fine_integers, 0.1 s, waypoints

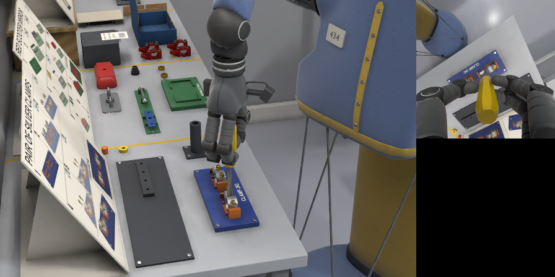R 578 80 135, -1 0 -100, 86 51 0, 18, tips 0 -22 158, 15 19 160, -15 19 160. Base. Camera 1287 977 813, -52 -70 -49, -80 60 -2
57777,8030,13479,-15588,-27189,-22,1842,0,-2184,15791,1517,1893,15979,-1517,1923,15991,0,0,0

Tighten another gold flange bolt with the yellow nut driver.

57850,8022,13376,-15361,-27278,62,446,0,-1984,15691,1517,1692,15879,-1517,1723,15891,-2,-1,-2
